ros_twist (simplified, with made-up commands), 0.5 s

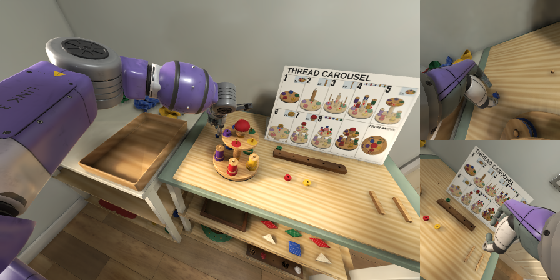R 534 -345 231, 0 0 -100, 99 17 0, 12, tips 17 28 106, 18 66 108, 6 43 74, -10 40 66. L 646 154 56, 0 0 -100, -85 -52 0, 18, tips 15 -24 125, 15 -70 126, 6 -43 74, -10 -41 66. Base. Head 20 43. Camera 190 28 436, 69 24 -68, 33 -94 0

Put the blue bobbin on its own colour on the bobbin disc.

right_twist: {linear: {x: 0.000, y: 0.000, z: 0.000}, angular: {x: 0.00, y: 0.00, z: 0.00}}
right_gripper: {position: 0.012}
right_thumb: {thumb_x: 0.000, thumb_y: 0.000, thumb_z: 0.000}
right_index: {index_x: 0.000, index_y: 0.000, index_z: 0.000}
right_middle: {middle_x: 0.000, middle_y: 0.000, middle_z: 0.000}
right_ring: {ring_x: 0.000, ring_y: 0.000, ring_z: 0.000}
left_twist: {linear: {x: 0.000, y: 0.000, z: -0.051}, angular: {x: 0.00, y: 0.00, z: 0.00}}
left_gripper: {position: 0.018}
left_thumb: {thumb_x: 0.000, thumb_y: 0.000, thumb_z: 0.000}
left_index: {index_x: 0.000, index_y: 0.000, index_z: 0.000}
left_middle: {middle_x: 0.000, middle_y: 0.000, middle_z: 0.000}
left_ring: {ring_x: 0.000, ring_y: 0.000, ring_z: 0.000}
cmd_vel: {linear: {x: 0.000, y: 0.000}, angular: {z: 0.000}}
head: {pan: 0.00, tilt: 0.00}
